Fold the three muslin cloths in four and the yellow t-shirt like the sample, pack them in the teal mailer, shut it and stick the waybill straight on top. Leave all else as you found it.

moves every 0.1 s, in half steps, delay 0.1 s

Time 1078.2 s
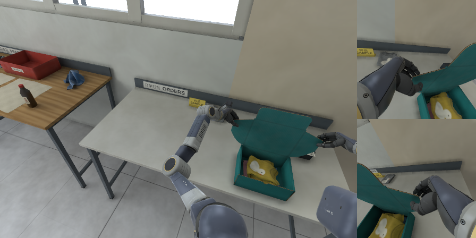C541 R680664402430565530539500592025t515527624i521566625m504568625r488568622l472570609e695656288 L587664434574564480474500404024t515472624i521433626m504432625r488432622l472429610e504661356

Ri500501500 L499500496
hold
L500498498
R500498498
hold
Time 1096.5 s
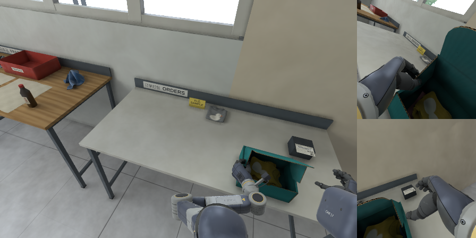C541 R666668355484556582585467540080t515499624i521595625m504594625r487595622l472595607e642712256 L593691389555538574577512437000t516460625i521444625m505447626r488447621l472450609e511695334

R514470509493484487500e578474522
R512470508493484487500
R508472508492486490500
R504472509492486490500
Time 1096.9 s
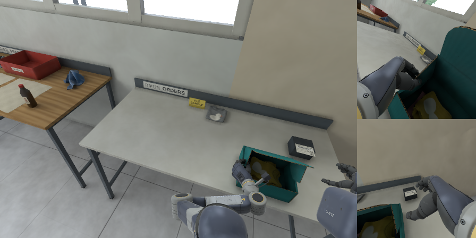C541 R669661357480563575576462553080t515499624i521595625m504594625r487595622l472595607e663705263 L593691388555538574577512437000t516460625i521444625m505447626r488447621l472450609e511695334

R502470510493484487500
R498468511493484487500
R496466511491484488500
R490466512491484488500
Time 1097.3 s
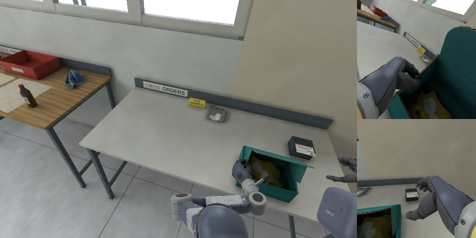C541 R669656359478569569567459562080t515499624i521595625m504594625r487595622l472595607e672699267 L593691388555538574577512437000t516460625i521444625m505447626r488447621l472450609e511695334

R487464515494486489500
R483466516494486489500
R483468516493484487500
R481470516493484487500e535450527
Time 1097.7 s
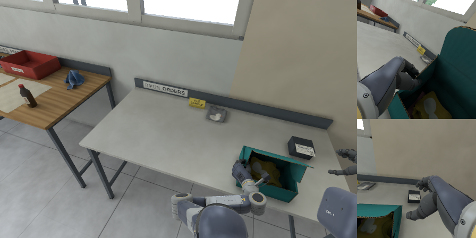C541 R667649362476575562555458572080t515499624i521595625m504594625r487595622l472595607e682689274 L593691388555538574577512437000t516460625i521444625m505447626r488447621l472450609e511695334

R479472517492486490500
R477478517492486490500
R475484518493484487500 Lt500488496m500505497
R475490518493486487500
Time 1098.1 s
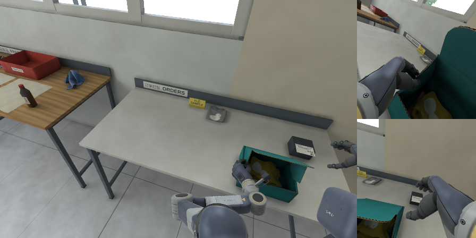C541 R662643367477582553541459581080t515499624i521595625m504594625r487595622l472595607e689676282 L593691388555538574577512437000t516460625i521444625m505447626r488447621l472450609e511695334

R475494518494488489500
R473496516494488491500
R471498517494488491500
R467498519496488491500
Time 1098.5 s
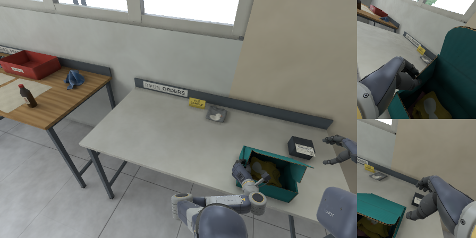C541 R657642370478586547530460587080t515499624i521595625m504594625r487595622l472595607e690672286 L593691389555538574577512437000t515460625i521444625m504447626r488447621l472450609e511695334

R465500520496488491500
R462500521494488491500
R460500521494490491500
R458500522494490491500e492472530
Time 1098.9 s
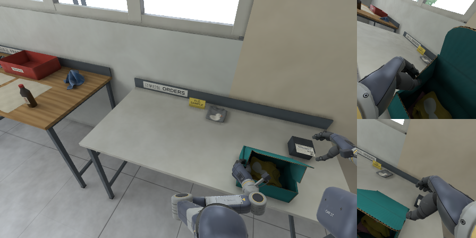C541 R649642375481589540518463591080t515499624i521595625m504594625r487595622l472595607e688666294 L593691388555538574577512437000t515460625i521444625m504447626r488447621l472450609e511695334

R456500522494488491500e492472528
R454500522496488493500
R454502522496490493500
R455504520494490493500
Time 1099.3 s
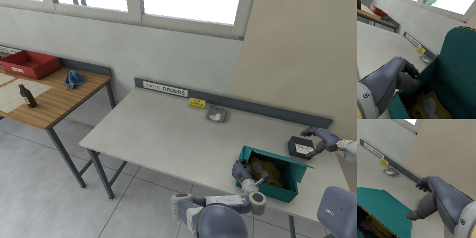C541 R641643380483592536509465593080t515499624i521595625m504594625r487595622l472595607e686662299 L593691389555538574577512437000t515460625i521444625m504447626r488447621l472450609e511695334

R461502517496492493500
R470500513497494495500
R479500509499496496500
R489500505500498498500
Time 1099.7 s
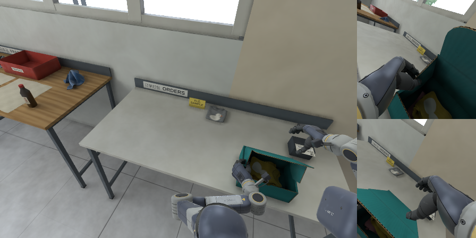C541 R633644384486594531502469595080t515499624i521595625m504594625r487595622l472595607e682658305 L593691389555538574577512437000t515460625i521444625m504447626r488447621l472450609e511695334

hold
hold
R499500496
R497500497
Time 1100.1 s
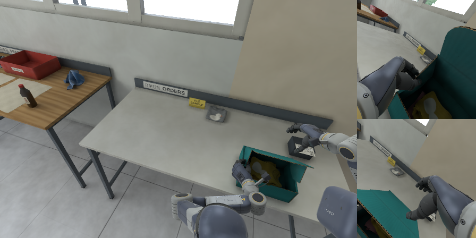C541 R631644385486594531500469595080t515499624i521595625m504594625r487595622l472595607e682657306 L593691389555538574577512437000t515460625i521444625m504447626r488447621l472450609e511695334

R492506492
R487512487
R486514483
R484514483
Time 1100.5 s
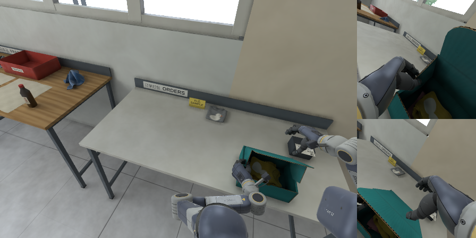C541 R629646383486594531500469595080t515499624i521595625m504594625r487595622l472595607e681658306 L593691389555538574577512437000t515460625i521444625m504447626r488447621l472450609e511695334

R484516483
R484516483e503508495
R491510486
R496504491502498500500
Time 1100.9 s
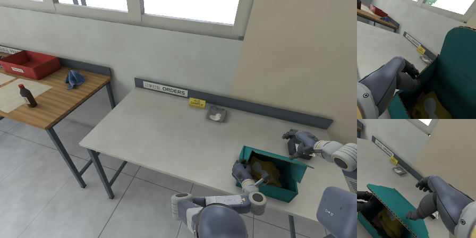C541 R626649380486594531500469595080t515499624i521595625m504594625r487595622l472595607e681661305 L593691388555538574577512437000t515460625i521444625m504447626r488447621l472450609e511695334

R496504491
R495506489502500500500
R495508487504500501500
R495512487504500501500
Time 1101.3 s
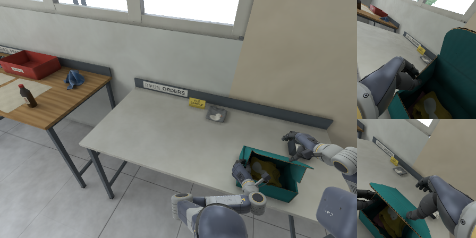C541 R625651378486593533500467594079t514500625i521595625m504594625r487595622l472595607e682663303 L593691389555538574577512437000t515460625i521444625m504447626r488447621l472450609e512695334

R495514487504500499500t501499500
R495514487504500499500t501498500
R497516488504500501500
R497516488506500501500
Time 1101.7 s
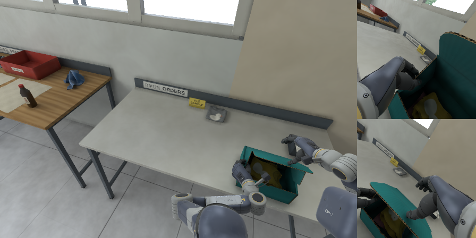C541 R625653376486592536500464593078t515501625i521595625m504594625r487595622l472595607e682667301 L593691389555538574577512437000t514460625i521445625m504448626r488447621l472450609e512695334

R497518488t500496499 Lt503487496m500504498
R496520491504500499500
R496520493506500499500
R497520495506500499500t499496499
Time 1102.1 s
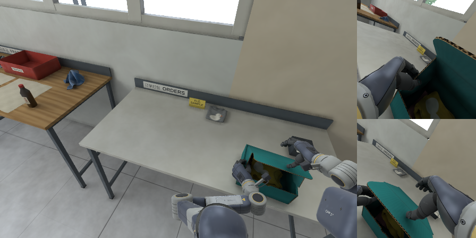C541 R624656374486591538500461592079t516500624i521595625m504594625r487595622l472595607e682670299 L593691388555538574576512437000t514461625i521446625m504448625r488447621l472450609e512695334

R499520496506500501500
R497522497
R498524498506500499500t498496500 Lt504485495i499508497m500502499
R500524498506500499500
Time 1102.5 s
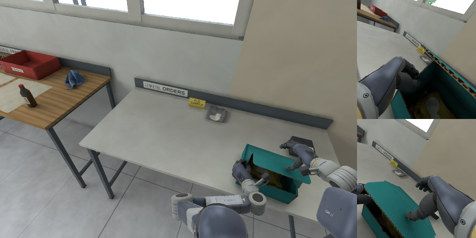C541 R624659373486590541500458591080t516499624i521595625m504594625r487595622l472595607e682675296 L593691389555538574576512437000t514462625i521447625m504449625r488447621l473450609e512695334

R500524500506500499500 L498496498
R500524502506500499500 Ll497500500
R500522502e498520480
R500520502504500501500e498516480
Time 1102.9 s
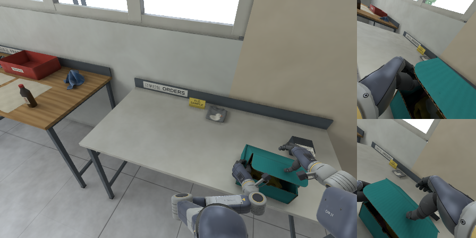C541 R624663374486589544500455589079t515500624i521595625m504594625r487595622l472595607e681679292 L593691389555538574576512437000t514462625i520447625m504448625r488447621l473450609e512695334

R501516504t499495500
R500512502504500499500
R500510500t499494499
hold
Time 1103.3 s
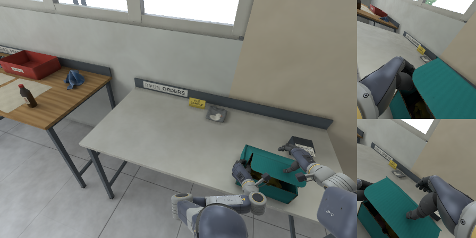C541 R624665374486588546500453589080t514499625i521595625m504594625r487595622l472595607e681681290 L593691389555538574576512437000t514462625i520447625m504448625r488447621l473450609e511695334

hold
Rt500496499
Rt500497499
Rt500498499
Rt500499500 Lt504488496i500506497m500501499
Lt501495499i500503499m500501500l499500500
Rt500500501 Lt500501500i500499500m500499500r500499500l500499500
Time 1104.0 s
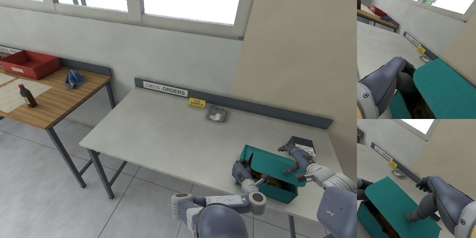C541 R624665374486588546500453588083t515497624i521595625m504594625r487595622l472595607e681681289 L593691389555538574577512437000t515462625i520446625m504448625r488447621l472450609e511695334

Lt500502500i500498500m500498500r500498500l500498500
Rt500501500 Lt500503500i500497500m500496500r500496500l499496500
Lt500504500i500496500m500495500r500495500l500495500
Lt500510499i500489500m500489500r500491500l500489500
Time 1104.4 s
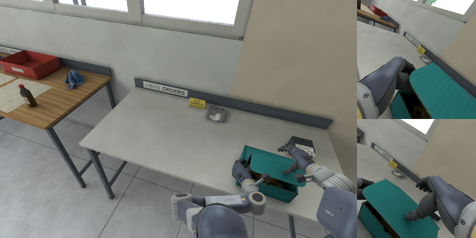C541 R624666374486588546500453588083t516496624i521595625m504594625r487595622l472595607e681682289 L593691389556538574576512437006t514465626i520443625m504445625r488443621l472446609e511695334

Rt498503500 Lt501512499i500487501m500489500r500487501l501487500
Lt501509499i501490500m500488500l500488501
Rt498504500 Lm500493500l500490500
Rt498504500 Lt500501500i501499500l500494500
